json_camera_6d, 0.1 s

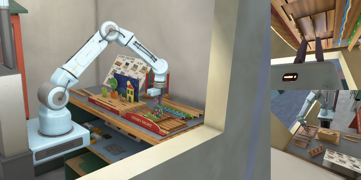R 131 69 1508, -1 96 28, 75 -18 63, 24. Camera 603, 1 -96 -28
{"arm": {"position": [0.131, 0.069, 1.508], "rotation": [-0.656, -0.215, 0.723, 0.754, -0.179, 0.632], "gripper": 0.024}}

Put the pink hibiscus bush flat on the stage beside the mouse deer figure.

{"arm": {"position": [0.130, 0.092, 1.515], "rotation": [-0.656, -0.214, 0.724, 0.755, -0.179, 0.631], "gripper": 0.024}}
